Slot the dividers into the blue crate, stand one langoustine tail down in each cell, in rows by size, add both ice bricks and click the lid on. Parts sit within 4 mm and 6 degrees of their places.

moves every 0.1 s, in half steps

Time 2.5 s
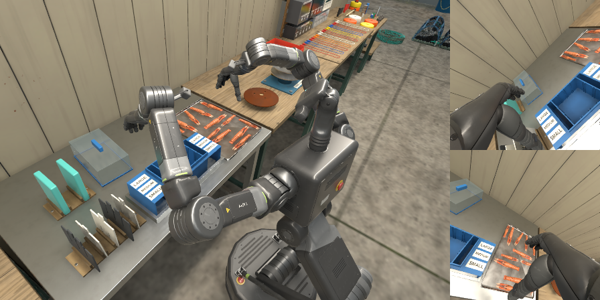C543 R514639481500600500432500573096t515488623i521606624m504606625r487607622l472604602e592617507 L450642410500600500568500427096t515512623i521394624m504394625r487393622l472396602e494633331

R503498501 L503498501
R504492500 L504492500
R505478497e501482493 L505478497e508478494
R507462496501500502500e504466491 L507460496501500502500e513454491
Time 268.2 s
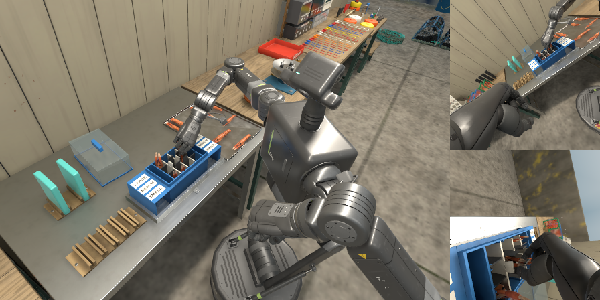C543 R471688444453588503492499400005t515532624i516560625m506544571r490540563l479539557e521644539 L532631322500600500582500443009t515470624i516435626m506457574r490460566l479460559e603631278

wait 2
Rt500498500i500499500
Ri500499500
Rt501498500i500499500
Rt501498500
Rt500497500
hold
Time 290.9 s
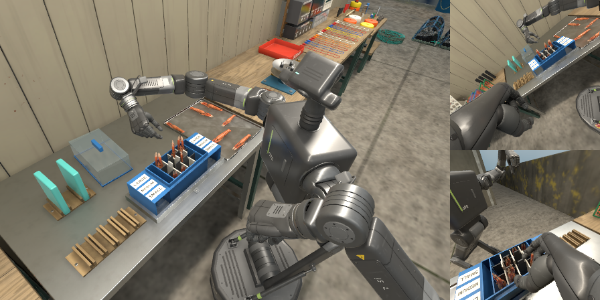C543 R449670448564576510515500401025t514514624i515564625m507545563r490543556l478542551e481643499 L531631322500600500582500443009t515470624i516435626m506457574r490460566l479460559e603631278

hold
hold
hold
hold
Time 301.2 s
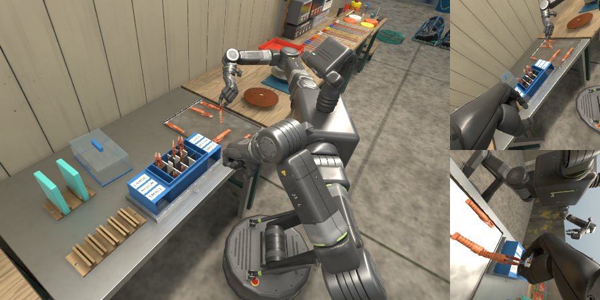C543 R509675514446574460560500420002t515535624i516559625m506544569r490541561l479540555e590641574 L522631367500600500557500418009t515470624i516435626m506457574r490460566l479460559e572630301

R465472401496540505500t501506499r500500499l500500499
R465472401496542506500m500500498e477484498 Le500502500
R464474399496542506500e464478496
R463474402496540506500i500494498r499501499e448472491
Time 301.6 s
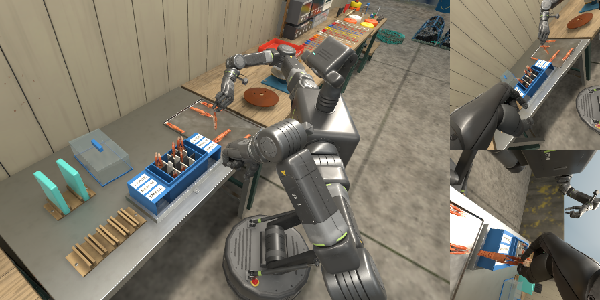C543 R502669494434571476534500406001t516535625i516559626m506544567r490541560l479540554e585638574 L522631367500600500557500418009t515470624i516435626m506457574r490460566l479460559e572631301

R465476405498538505500e433468487
R468474411498536505500e424456478
R470474414498534505500e417446470
R471478421498532505500e414450463
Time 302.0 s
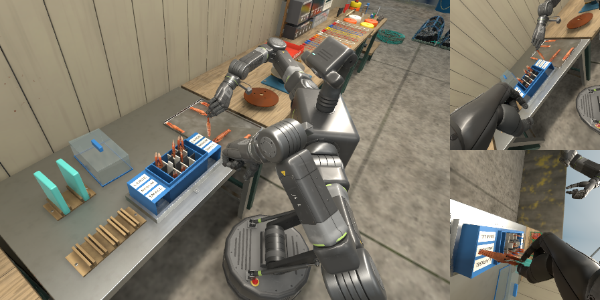C543 R495664477428569493510501401001t516535625i516559625m506544567r490542559l478540554e571630570 L521631367500600500557500418009t515470624i516435626m506457574r490460566l479460559e572631301

R471478416499532507500e399462451
R468474411499534507500e383470434
R463472405499538507500e371466411
R459470402499540507500e373456387
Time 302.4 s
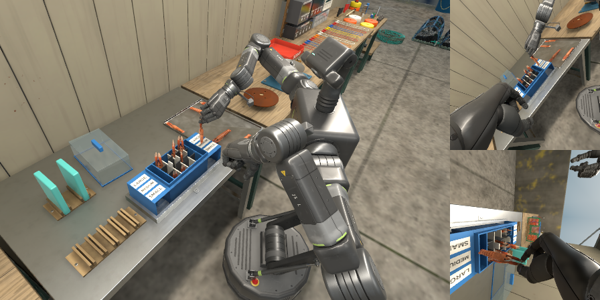C543 R488660460426566511486501401001t516535625i516559625m506544567r490542559l478540554e548622557 L521631367500600500557500418009t515470624i516435626m506457574r490460566l479460559e572631301

R460470399499538507500e385454372
R462470398499534507500e402456361
R469476413501526506500
R476480436501514506500
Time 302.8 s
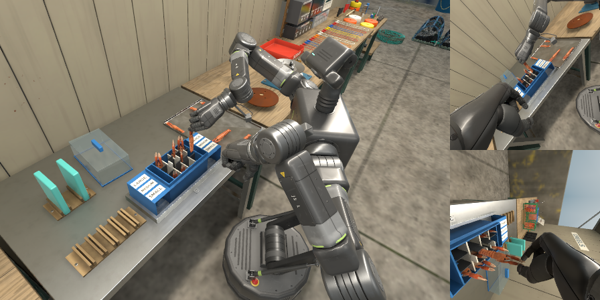C543 R481654441427563527465500406001t516535625i516559625m506544567r490542559l478540554e528613531 L521631367500600500557500418009t515470624i516435626m506457574r490460566l479460559e572630301

R486486464500506504500
R494492488t500504499i501496499
Rr500500501
Rm500500501
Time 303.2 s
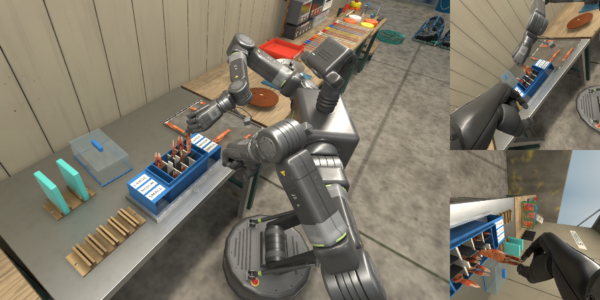C543 R480653438427562528463499407002t516535625i516559626m506544567r490542560l478540554e525612525 L521631367500600500557500418009t515470624i516435626m506457574r490460566l479460559e572630301

hold
R500502500500502500500
R500508500500508500500
R501520502498514501500
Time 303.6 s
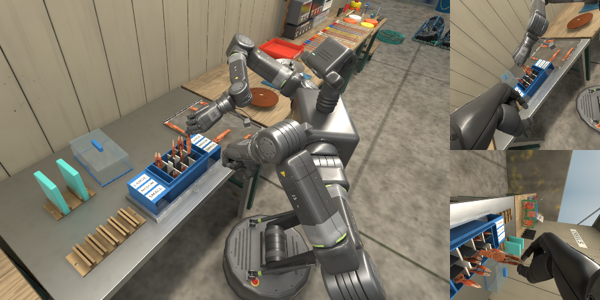C543 R480654437428562531460499408002t516535625i516559626m506544568r490542560l478540554e525612524 L521631367500600500557500418009t515470624i516435626m506457574r490460566l479460559e572630301

R501540502498518501500
R501558502498518501500
R500574500498512501500e477534473
R501580502e481540480
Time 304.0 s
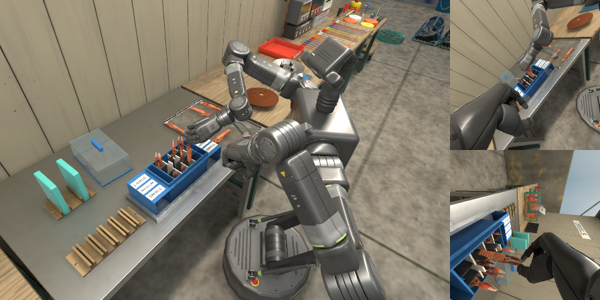C543 R480667437431562537451498413002t516535625i516559626m506544568r490542560l478540554e520617518 L521631367500600500557500418009t515470624i516435626m506457574r490460566l479460559e572630301

R500584504
R502584504
R501582502
R501576502e488544486
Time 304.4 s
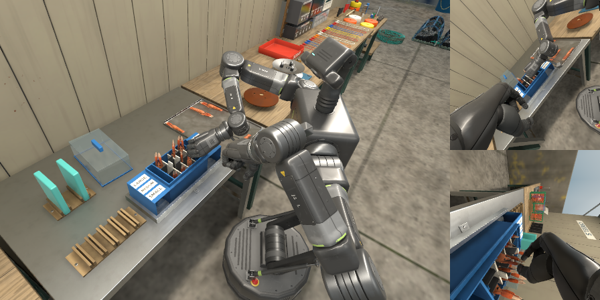C543 R480684438431562537451498413002t516535625i516559626m506544568r490542560l478540554e517628516 L521631367500600500557500418009t515470624i516435626m506457574r490460566l479460559e572630301

R501562502e491536491
R501544502
R501526502
hold
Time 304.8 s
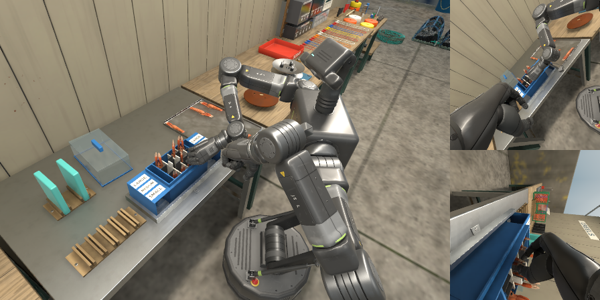C543 R480692438431562537451498413002t516535625i516559626m506544568r490542560l478540554e516634515 L521631367500600500557500418009t515470624i516435626m506457574r490460566l479460559e572631301

hold
hold
hold
hold
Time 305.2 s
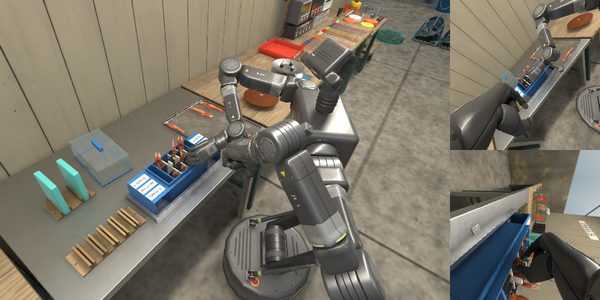C543 R480692438431562537451498413002t516535625i516559626m506544568r490542560l478540554e516635515 L521631367500600500557500418009t515470624i516435626m506457574r490460566l479460559e572630301

hold
R500496504
hold
hold
hold
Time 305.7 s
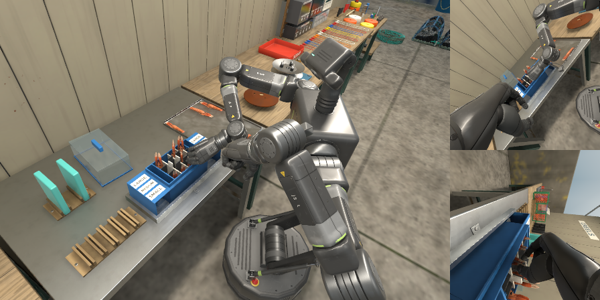C543 R480692438431562537451498413002t516535625i516559626m506544568r490542560l478540554e516634515 L521631367500600500557500418009t515470624i516435626m506457574r490460566l479460559e572631301

R502500499
R502502499
R502504499499502498500
R501504502
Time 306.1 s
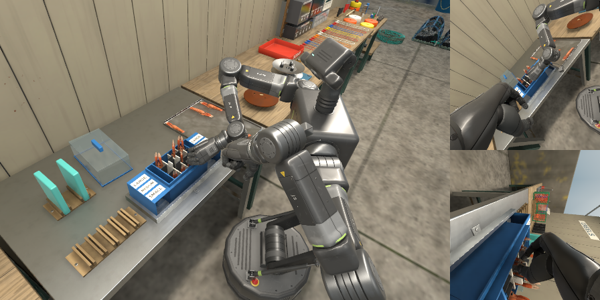C543 R480693437431562537451498413002t516535625i516559626m506544568r490542560l478540554e516635515 L521631367500600500557500418009t515470624i516435626m506457574r490460566l479460559e572631301

R501502502
hold
hold
R501500502
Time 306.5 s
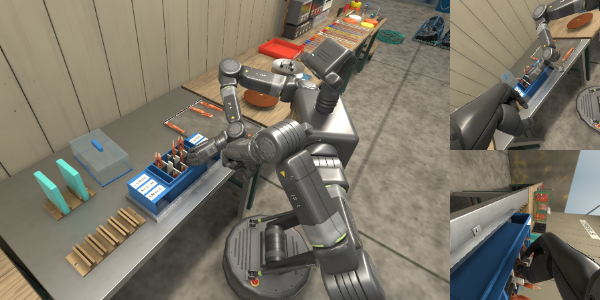C543 R480693437432563538450498413002t516535625i516559626m506544568r490542560l478540554e516635515 L521631367500600500557500418009t515470624i516435626m506457574r490460566l479460559e572631301

hold
hold
hold
R501500502
hold
hold
R499500503
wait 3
Rt501498500i500499500l501500500
Ri500499500
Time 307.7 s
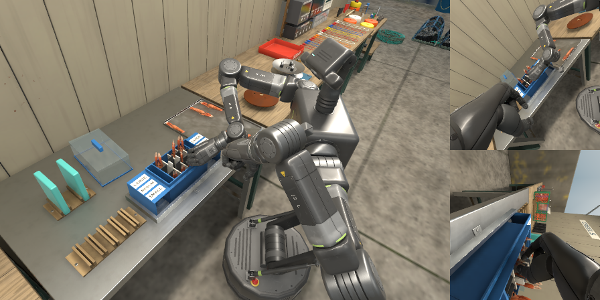C543 R480693437432563538450498413002t515534625i516559626m506544568r490542560l478540554e515635515 L521631367500600500557500418009t515470624i516435626m506457574r490460566l479460559e572631301

Rt502499500i500499500
Rt502499500
Rt501499500
hold
Rt500499500
hold
Rt499498500i500500499
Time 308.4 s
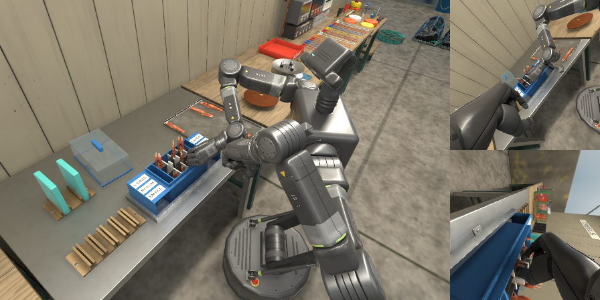C543 R480694437432563538450498413006t516531625i516559626m506544568r490542560l479540554e515636515 L521631367500600500557500418009t515470624i516435626m506457574r490460566l479460559e572631301

Rt499497500i500501500
Ri500501500
Rt499497500
Rt499497500
Rt499497500
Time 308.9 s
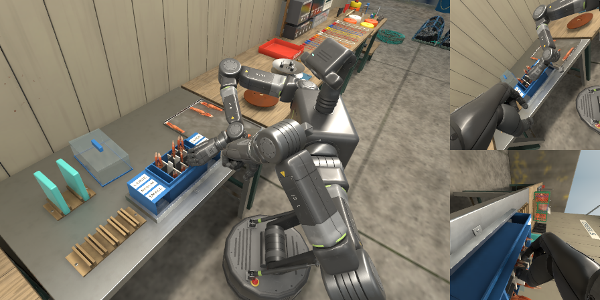C543 R480694437432563538450498413010t515527625i516559626m506544568r490542560l479540554e515636515 L521631367500600500557500418009t515470624i516435626m506457574r490460566l479460559e572631301

R500498500
hold
R499498498
R499498498
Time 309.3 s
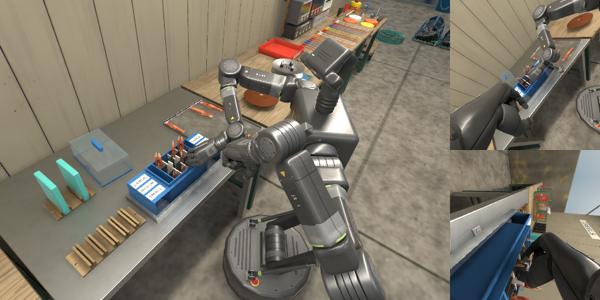C543 R480694437432563538450498413012t515525625i516559626m506544568r490542560l479540554e515636514 L521631367500600500557500418009t515470624i516435626m506457574r490460566l479460559e572631301

R499498498
R499498498
R499498498
R499498498
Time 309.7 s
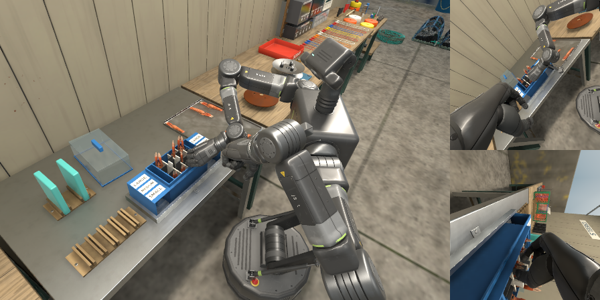C543 R479693436432563538450498413012t515525625i516559626m506544568r490542560l479540554e515636513 L521631367500600500557500418009t515470624i516435626m506457574r490460566l479460559e572631301

hold
R503486501
R507468501499498498500
R516448496496498493500
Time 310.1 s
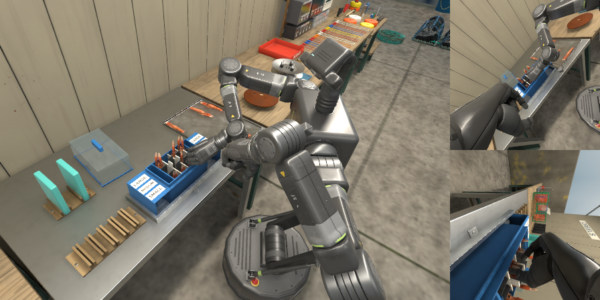C543 R480689436432564537451498413012t515525625i516559626m506544568r490542560l479540554e515634514 L521631367500600500557500418009t515470624i516435626m506457574r490460566l479460559e572631301

R528436493494500483500e508454507 Le500500500
R534440492492500479500e510454506
R529448492493500481500
R520468494495500489500
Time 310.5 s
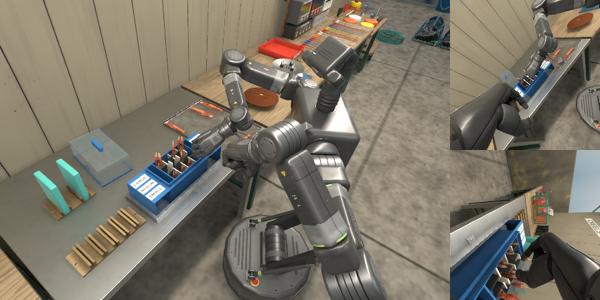C543 R487679433441573533451500413012t515525625i516559626m506544568r490542560l479540554e517626516 L521631367500600500557500418009t515470624i516435626m506457574r490460566l479460559e572630301

R509486500497500495500
hold
R499498503
hold
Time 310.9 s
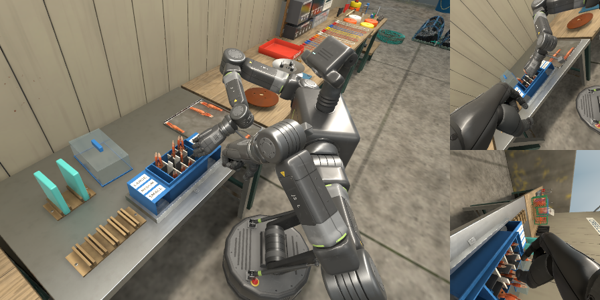C543 R487678433442574533451500413012t515525625i516559626m506544568r490542560l479540554e518625516 L521631367500600500557500418009t515470624i516435626m506457574r490460566l479460559e572630301

R501494502t500504500i499506500m500500503r500499503l500499502
R499478512t500502500i499508500
R498464528499502498500
R495478561497502495500m500500502r500500502l500500502
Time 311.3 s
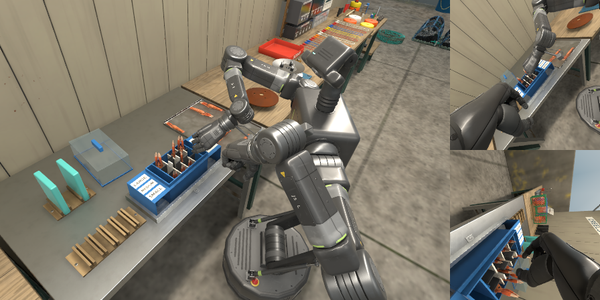C543 R487673437442575533450500413013t515527625i515567626m506544571r490541563l478539556e519623519 L521631367500600500557500418009t515470624i516435626m506457574r490460566l479460559e572630301

R494506593495502491500m500500502r500500502
R492528612492502488500m500500502r500500502e555524611
R490536613491504487500m500500502r500500502l501500502
R489538611493504486500
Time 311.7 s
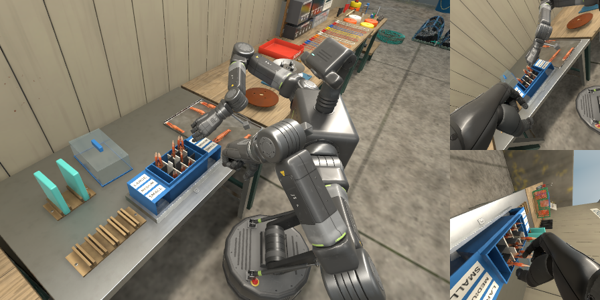C543 R485679458449581530449500414014t515527625i515568626m506544573r490541565l479539559e529627540 L521631367500600500557500418009t515470624i516435626m506457574r490460566l479460559e572631301

R491536610494502488500r500499501
R488538609492502488500
R484536609491504487500e580520574
R467536607493504486500e568510555
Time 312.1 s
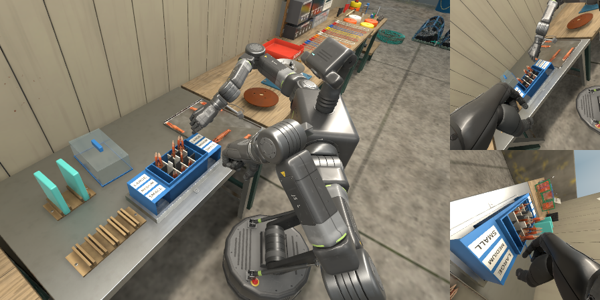C543 R483687480458587526447500415014t515527625i515568626m506544574r490540566l479539559e545633558 L521631367500600500557500418009t515470624i516435626m506457574r490460566l479460559e572631301

R451534601493502486500
R439534596491502487500
R435532592492504488500
R431532594492504488500
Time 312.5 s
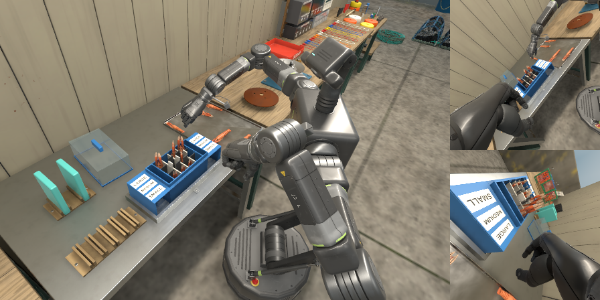C543 R471694499466592522445500416014t515527625i515568626m506544574r490540566l479539559e554636563 L521631367500600500557500418009t515470624i516435626m506457574r490460566l479460559e572631301

R432532591492502488500
R433532593492502488500
R434532587492502488500
R436538586494502488500
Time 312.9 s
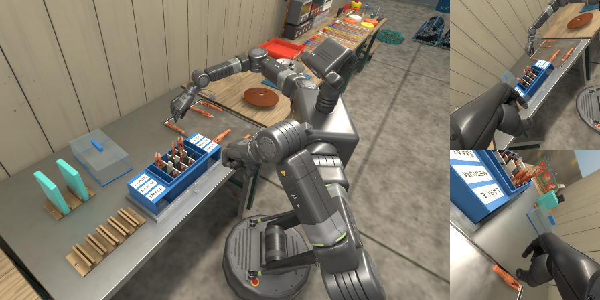C543 R457702518475595516444500417014t515527625i515568626m506544574r490540566l479539559e551640562 L521631367500600500557500418009t515470624i516435626m506457574r490460566l479460559e572631301

R443542578495502491500
R461544556497502495500e472526481
R480544531
R493528513
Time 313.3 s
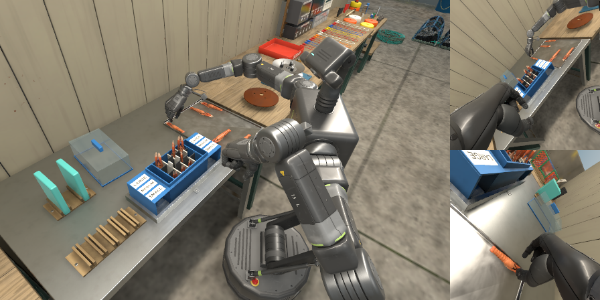C543 R450711527479597515443500418014t515527625i515568626m506544574r490540566l479539559e545646558 L521631367500600500557500418009t515470624i516435626m506457574r490460566l479460559e572631301

hold
hold
hold
hold
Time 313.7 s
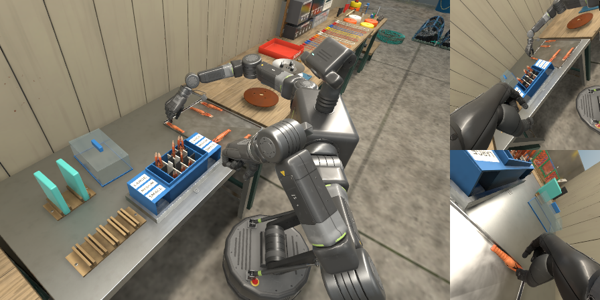C543 R450711528479597515443500418014t515527625i515568626m506544574r490540566l479539559e545647558 L521631367500600500557500418009t515470624i516435626m506457574r490460566l479460559e572631301

R520496490499494498500t500496500i500503500
R538494478497486499500
R547492474496474497500
R548494475497466495500
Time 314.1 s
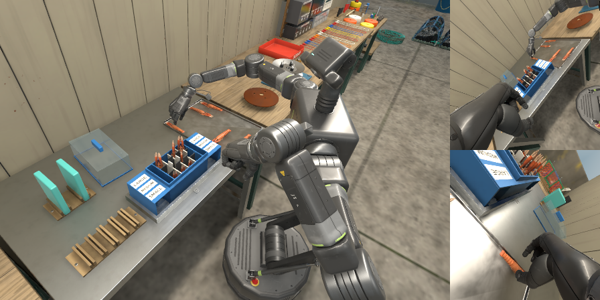C543 R457710523479597511454500411019t515523625i515570626m506544574r490540566l479539559e548647560 L521631367500600500557500418009t515470624i516435626m506457574r490460566l479460559e572631301

R545494477496462493500
R543496478496460493500
R542496476498460492500e499500498
R544494476498460492500e496496497
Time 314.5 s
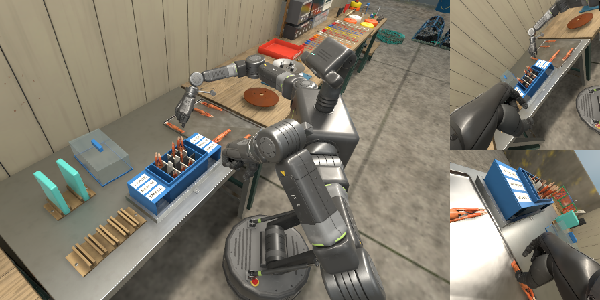C543 R466710518481598504480500402019t515523625i515570626m506544574r490540566l479539559e550648561 L521631367500600500557500418009t515470624i516435626m506457574r490460566l479460559e572631301

R542494476499460494500e494496496
R543496478499460494500
R542494476501460493500
R542494476500462491500
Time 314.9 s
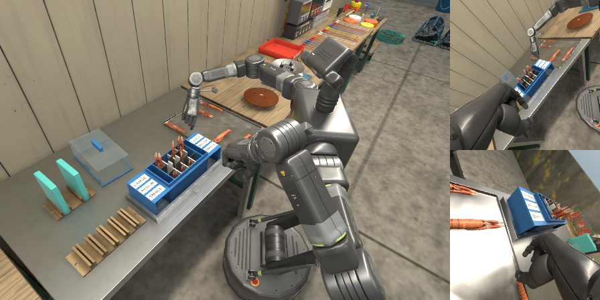C543 R475709513485599499509500400019t515523625i515570626m506544574r490540566l479539559e549648560 L521631367500600500557500418009t515470624i516435626m506457574r490460566l479460559e572631301

R542494476500462491500
R544496476501460493500
R543496474503460492500
R544494476503460492500
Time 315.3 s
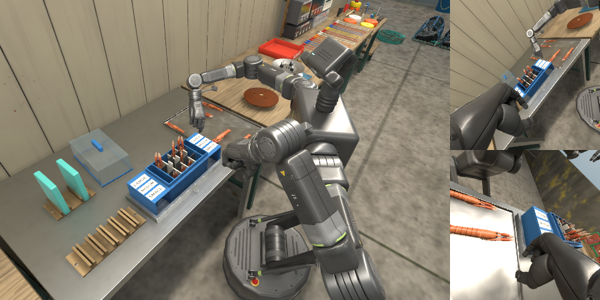C543 R484708508491600497536500407019t515523625i515570626m506544574r490540566l479539559e547648559 L521631367500600500557500418009t515470624i516435626m506457574r490460566l479460559e572631301

R542494476504460494500e483490489
R542494476504460494500
R543496474504460494500
R541496475504462494500
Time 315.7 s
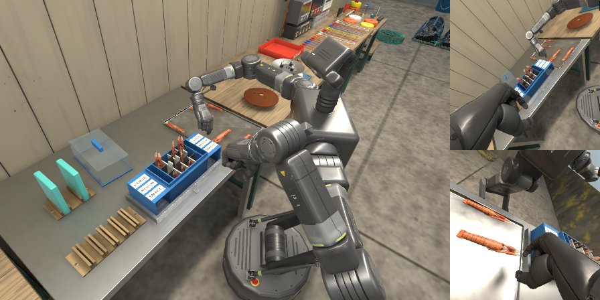C543 R493707503496600497561500421019t515523625i515570626m506544574r490540566l479539559e544647557 L521631367500600500557500418009t515470624i516435626m506457574r490460566l479460559e572631301

R544500476504462494500
R542506476504464495500
R535522480504472495500
R522532486503482496500
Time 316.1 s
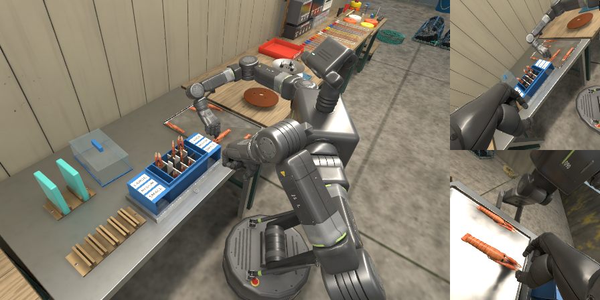C543 R500710498499600500577501436019t515523625i515570626m506544574r490540566l479539559e541647554 L521631367500600500557500418009t515470624i516435626m506457574r490460566l479460559e572631301

R513526495
hold
hold
hold
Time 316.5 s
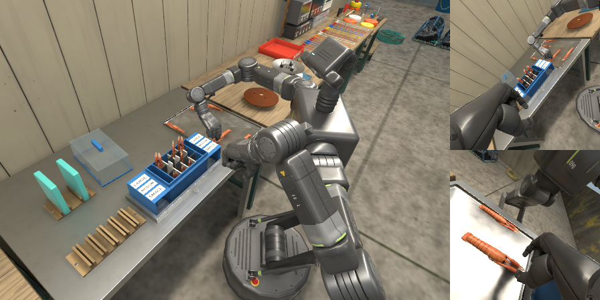C543 R502712498500600500578500438019t515523625i515570626m506544574r490540566l479539559e540649554 L521631367500600500557500418009t515470624i516435626m506457574r490460566l479460559e572631301

R497518499500498500500e495500496
R495536498
R496546497
R498542501
